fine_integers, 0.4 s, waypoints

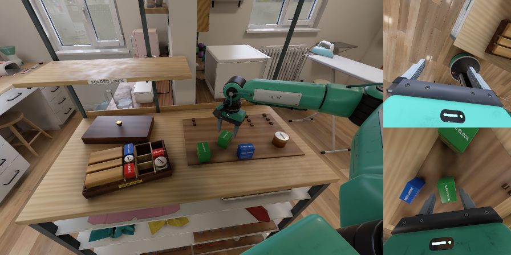R 561 -378 83, 0 0 -100, 84 53 1, 61. L 513 438 268, 0 0 -100, 0 -100 0, 110. Base. Head -23 39. Camera 133 -33 540, 71 -30 -63, -38 -92 0
56123,-37772,8285,15137,27496,77,6096,51255,43826,26772,31404,3,-29,11000,0,0,0,-3948,6823

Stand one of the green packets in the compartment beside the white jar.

56256,-37760,6036,14901,27562,144,6096,51266,43816,26772,31403,3,-16,11000,1,-2,-3,-3941,6824
